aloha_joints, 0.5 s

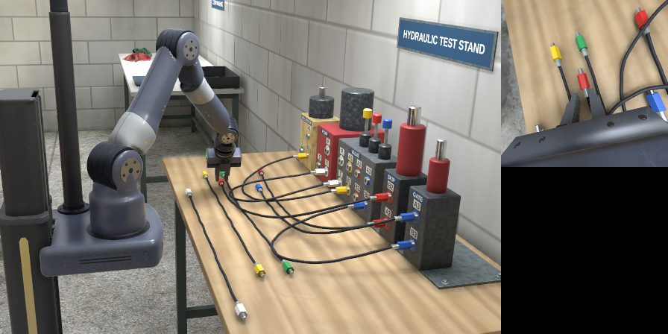R joints -38 44 93 48 30 -88, 412 383 41, 3 50 -86, 100 -6 0, 20. Torso joints 515. Base. Camera 50 -1508 694, 23 93 -30, 97 -23 2
[-0.666, 0.771, 1.628, 0.840, 0.530, -1.538, 0.18, 0.515, 0.000, 0.000, 0.000]

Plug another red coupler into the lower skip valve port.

[-0.658, 0.828, 1.633, 0.922, 0.492, -1.649, 0.28, 0.515, 0.000, 0.000, 0.000]
